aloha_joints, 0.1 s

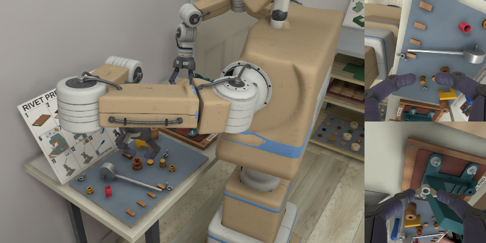R joints 96 40 -111 88 -61 18 -43, 417 -256 129, -6 29 -96, -100 -5 5, 29, tips 0 -22 146, 0 23 146. L joints 98 40 -101 126 -72 -1 6, 322 199 166, 3 -17 -98, 98 18 0, 25, tips 0 21 130, 0 -21 131. Torso joints 559. Base. Camera -170 881 853, 38 -74 -56, -89 -46 0
[1.707, 0.695, -1.763, 2.194, -1.250, -0.011, 0.102, 0.20, 0.000, 0.021, 0.130, 0.000, -0.021, 0.131, 1.673, 0.696, -1.944, 1.535, -1.072, 0.315, -0.743, 0.23, 0.000, -0.022, 0.146, 0.000, 0.023, 0.146, 0.559, 0.000, 0.000, 0.000]

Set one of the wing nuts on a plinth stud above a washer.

[1.706, 0.693, -1.763, 2.188, -1.250, -0.010, 0.098, 0.20, 0.000, 0.021, 0.130, 0.000, -0.020, 0.130, 1.597, 0.812, -1.926, 1.705, -1.019, 0.109, -0.555, 0.11, 0.000, -0.006, 0.140, 0.000, 0.001, 0.137, 0.559, 0.000, 0.000, 0.000]
